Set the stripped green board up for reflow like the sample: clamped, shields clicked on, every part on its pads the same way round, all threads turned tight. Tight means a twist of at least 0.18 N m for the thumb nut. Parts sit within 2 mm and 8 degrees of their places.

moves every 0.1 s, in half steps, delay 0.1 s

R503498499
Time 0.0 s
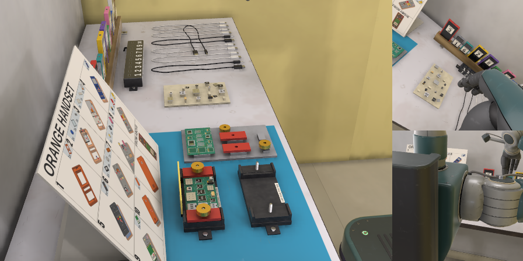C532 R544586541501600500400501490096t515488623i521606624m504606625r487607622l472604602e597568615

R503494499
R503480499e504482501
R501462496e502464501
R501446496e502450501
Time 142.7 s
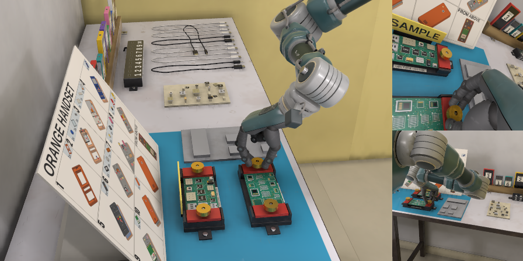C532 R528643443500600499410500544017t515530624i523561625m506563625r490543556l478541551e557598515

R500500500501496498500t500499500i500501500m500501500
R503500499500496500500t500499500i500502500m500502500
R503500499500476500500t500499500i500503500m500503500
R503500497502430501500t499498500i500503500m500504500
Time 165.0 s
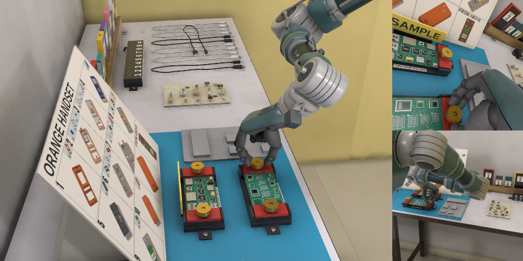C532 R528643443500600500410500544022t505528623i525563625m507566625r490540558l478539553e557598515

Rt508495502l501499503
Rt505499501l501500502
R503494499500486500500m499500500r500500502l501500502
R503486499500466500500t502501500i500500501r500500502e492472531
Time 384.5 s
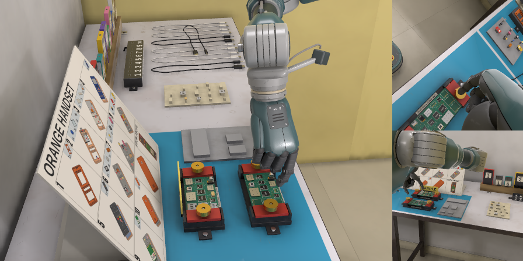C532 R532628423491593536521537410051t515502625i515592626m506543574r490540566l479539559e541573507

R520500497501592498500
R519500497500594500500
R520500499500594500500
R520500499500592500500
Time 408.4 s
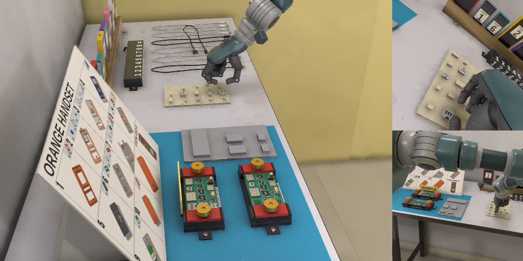C532 R514647535500600500400500497011t517529607i517565608m506544574r490540566l478539560e600555572

R503500497
hold
hold
R501508498
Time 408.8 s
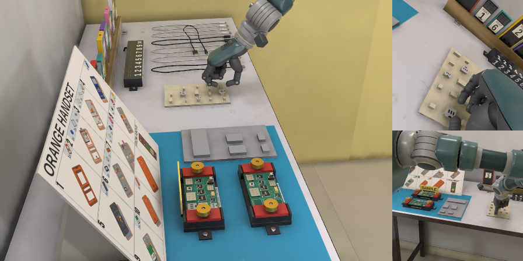C532 R514648535499600500400499497011t517529607i517565608m506544574r490540566l478539560e600556572

R501518496
R501522496
R503518499
R503510499
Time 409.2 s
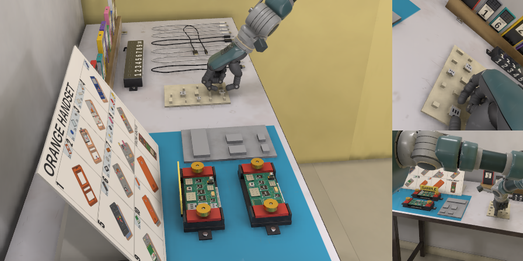C532 R514651535499600500400499497011t517529607i517565608m506544574r490540566l478539560e599557571

hold
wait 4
R501496498
hold
hold
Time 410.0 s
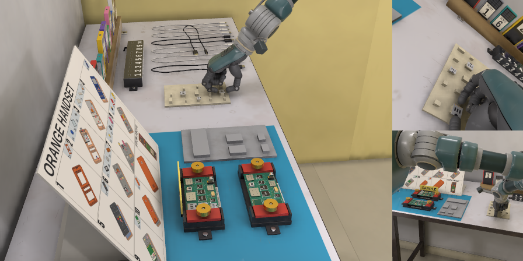C532 R514652535500600500400499497011t517529607i517565608m506544574r490540566l478539560e598558571

hold
R504500500
hold
hold
R503500499
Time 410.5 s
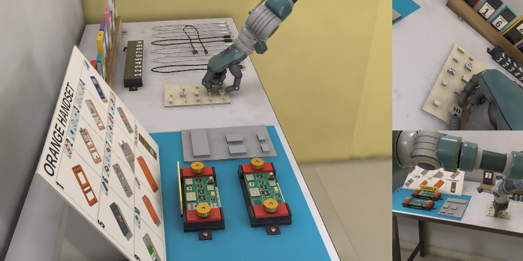C532 R514652535499600500400499497011t517529607i517565608m506544574r490540566l478539560e598558571

hold
hold
hold
R501498498
R501496498
hold
R501498498
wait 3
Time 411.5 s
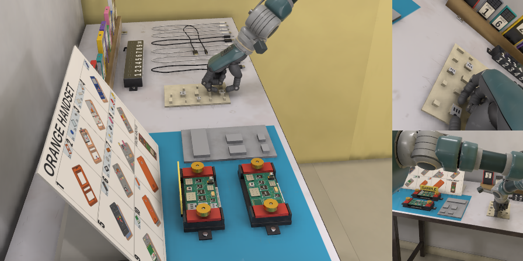C532 R514652535499600500400499497011t517529607i517565608m506544574r490540566l478539560e598558571

Rt500505500i500495500
hold
Ri501495500
Ri501494500
Rt500498499i500498499
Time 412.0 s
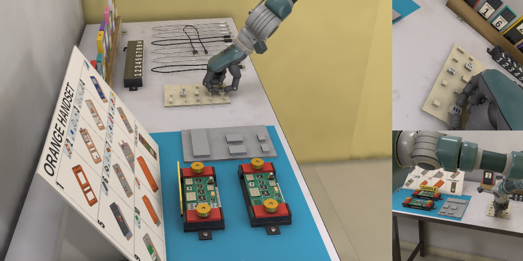C532 R514652535499600500400499497005t517533607i518561609m506544574r490540566l478539560e598558571

Rm500500499r500500498l501500499
Rm500500498l501500498
Rt500502499i500498499m500500497r500500498
R503494499r500501498l500500498
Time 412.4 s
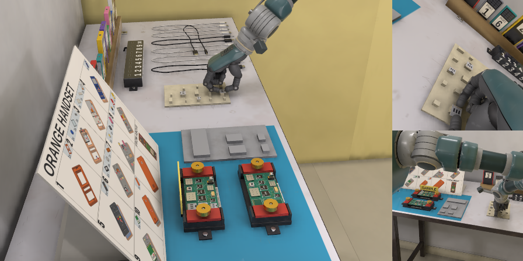C532 R514652535499600500400499497006t517531606i518559608m506544572r490540564l479539558e598558571

R503486497
R503484499
hold
R501496498
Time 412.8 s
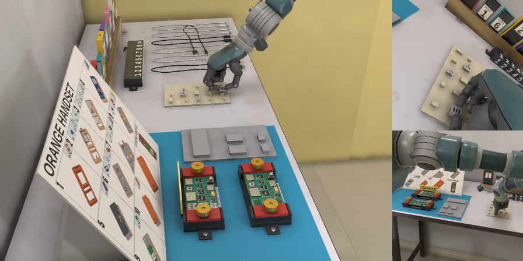C532 R514650535499600500400499497005t517532606i518560608m506544571r490541563l479539557e599557571

hold
hold
R503476499
R503454493
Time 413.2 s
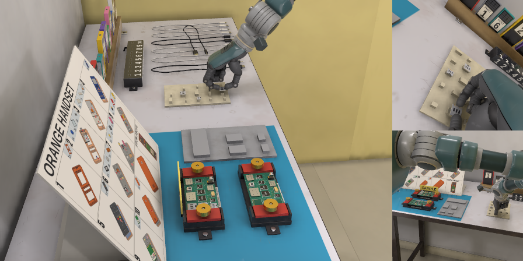C532 R514650535500600500400500497005t517532606i518560608m506544571r490541563l479539557e599557571

R506438464
R510444426
R513466391500502500500
R513486370
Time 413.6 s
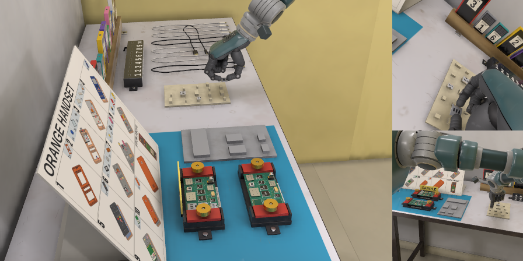C532 R515639526499600500400499497005t517532606i518560608m506544571r490541563l479539557e601555572

R515500360
R516500358e426550464
R518500358e418552452
R515498360
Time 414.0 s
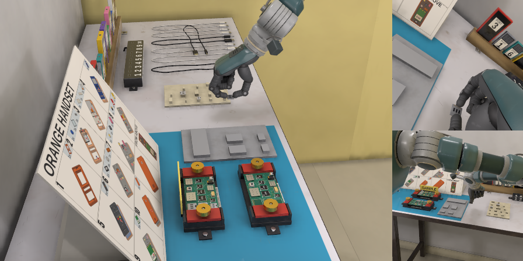C532 R518639498499600500400499498005t517532606i518560608m506544571r490541563l479539557e589564567

R517500360
R517500360500502500500
R518500358e416560404
R516500358e419554395
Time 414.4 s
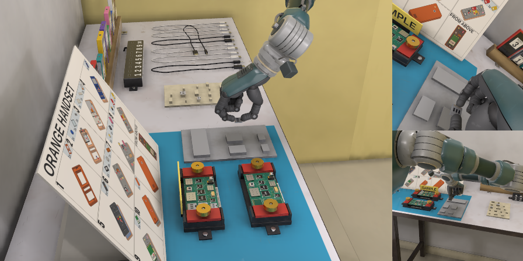C532 R520638470499600500400499499005t517532606i518560608m506544571r490541563l479539557e571576553

R515498360500500500500e427548385
R515498360e439548377
R517498360e448540372
R516502362500502500500e457534369
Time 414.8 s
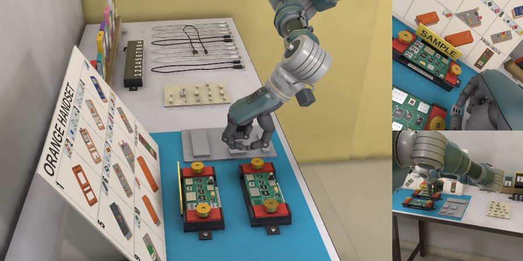C532 R523638442499600500400499499005t517532606i518560608m506544571r490541563l479539557e556587529

R515514377e473530379
R513530397e488528400
R508542436e502524441
R505542472e508518475
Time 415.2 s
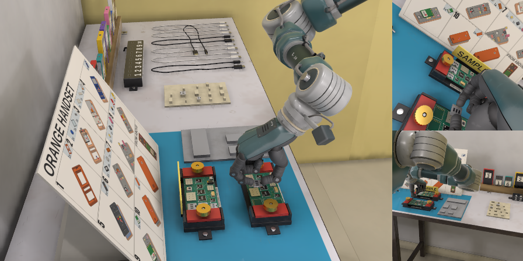C532 R526642419499600500400499500005t517532606i518560608m506544571r490541563l479539557e550593505

R502528494
hold
hold
R503500499
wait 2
R503508499
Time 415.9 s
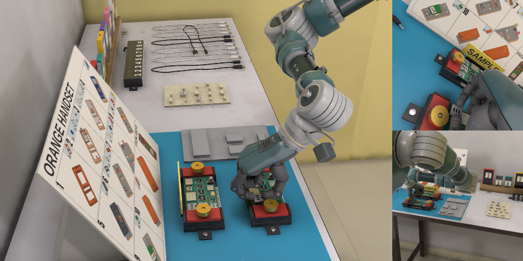C532 R526647418499600500400499500005t517532606i518560608m506544571r490541563l479539557e551596501

R503516499500502500500
R503514499
hold
R501500498
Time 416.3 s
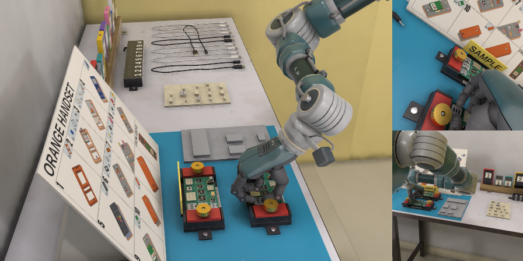C532 R526649418499600500400499501005t517532606i518560608m506544571r490541563l479539557e552597501

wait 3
R502500501
hold
hold
R501500498
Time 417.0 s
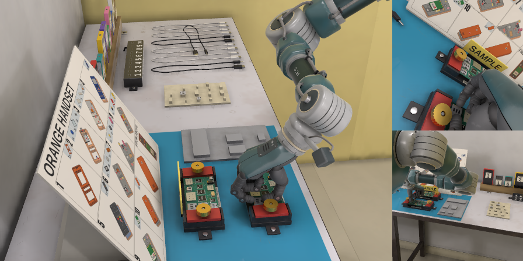C532 R526650418499600500400499501005t517532606i518560608m506544571r490541563l479539557e552597501

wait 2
Ri500499500
Rt499500500i500499500
Rt500499500i500501500
Rt500498500i500502499
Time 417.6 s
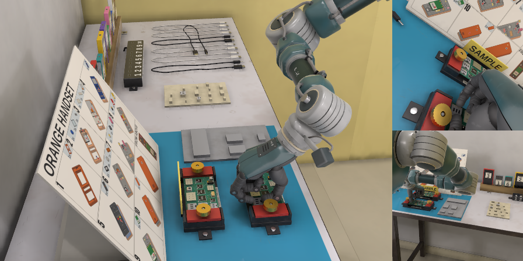C532 R526650418499600500400499501005t517532606i518560608m506544571r490541563l479539557e552597501

Ri500502500
Rt501500500i500503500m500500501r500500501l500500501
R503496499m500500502r500500502l500500502
R503490499m500500503
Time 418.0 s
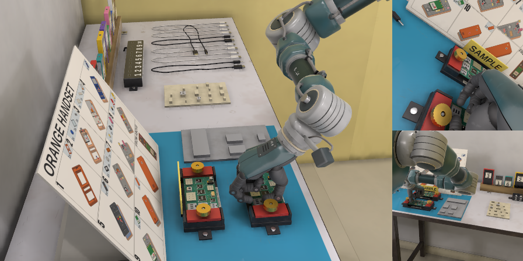C532 R526650418499600500400499501008t517531606i518562608m506544571r490541563l479539557e552597501

R503484499r500500502l500500502
R501482498
R501484498r500499501
hold
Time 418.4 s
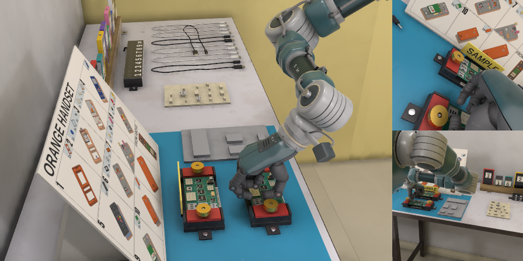C532 R526647418499600500400499501008t518531606i518563608m506544574r490541565l478539559e552596501

hold
R503500499
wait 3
R500478504
R498458516
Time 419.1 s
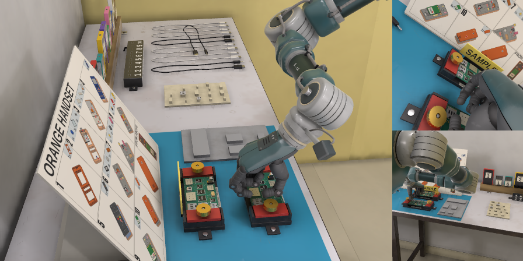C532 R526646418499600500400499501008t518531606i518563608m506544574r490540566l478539560e552596501

R487456555e492470557
R478474594500498500500e505466597
R468486625e521462625
R468494636500498500500e537462629
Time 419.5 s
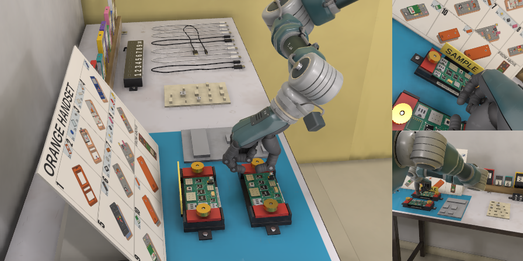C532 R522639431499600500400499500008t518531606i518563608m506544574r490540566l478539560e551591512

R467498637e548458629
R467500637e555454621
R465500637e563452611
R464500639502498501500e567446602
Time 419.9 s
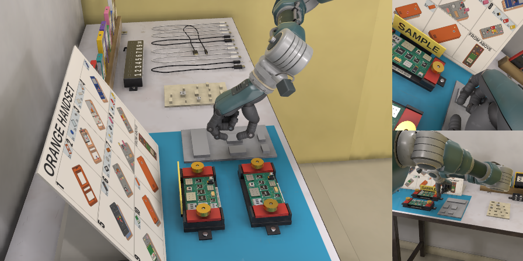C532 R515639459499600500400499499008t518531606i518563608m506544574r490540566l478539560e560583537

R467498637e570444590
R466498639500498500500e570444577
R464498639e568448566
R464498639e566452556
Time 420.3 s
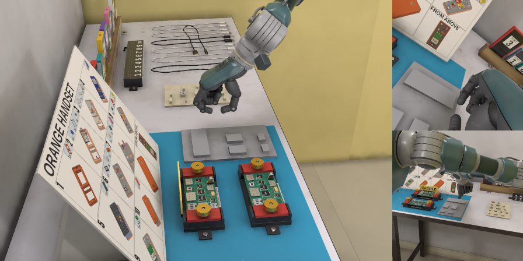C532 R508639487500600500400500498008t518531606i518563608m506544574r490540566l478539560e573572556

R465498637e558456544
R466500635
R471514622500498500500
R475526600
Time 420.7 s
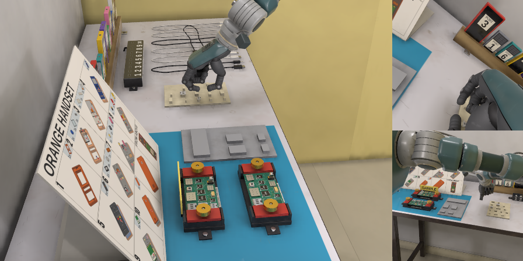C532 R500639515500600500400500498008t518531606i518563608m506544574r490540566l478539560e585563565

R485540559
R496544522
R503532499
hold
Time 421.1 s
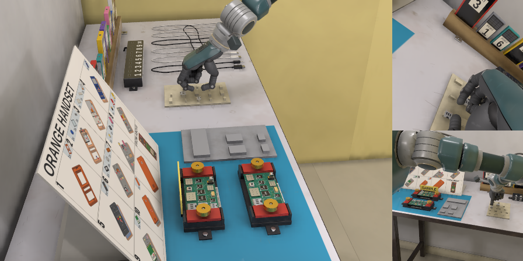C532 R497647526500600499400500497008t518531606i518563608m506544574r490540566l478539560e587563566

hold
hold
R501508496
R501518496
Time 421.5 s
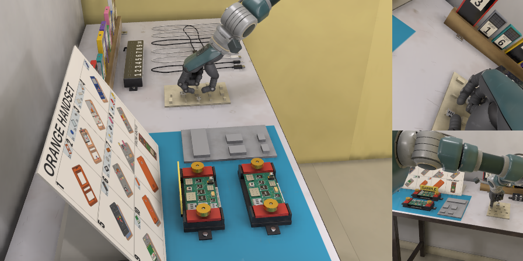C532 R497648526500600499400500497008t518531606i518563608m506544574r490540566l478539560e587564566

R503522497
R503518499
R503510499
hold
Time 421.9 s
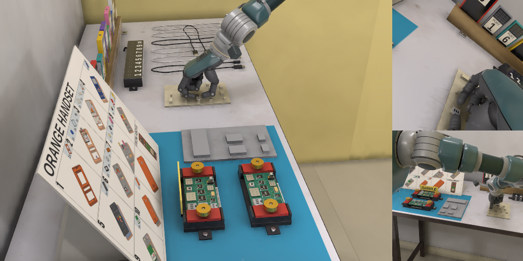C532 R497652526500600499400500497008t518531606i518563608m506544574r490540566l478539560e586566565

hold
Rt500503500i500497500
Rt500505500i500495500
Ri500495500
Ri501495500
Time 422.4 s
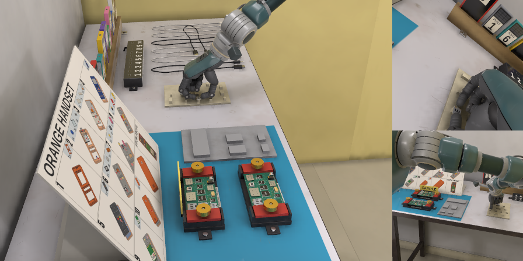C532 R497652526500600499400500497003t518535606i518560608m506544574r490540566l478539560e586566565

Ri501495500
Rt500498499i500499499
Rt500499499i500499498m500500499r500500499l501500499
Rt500501499i500498499m500500498r500501498l501500498
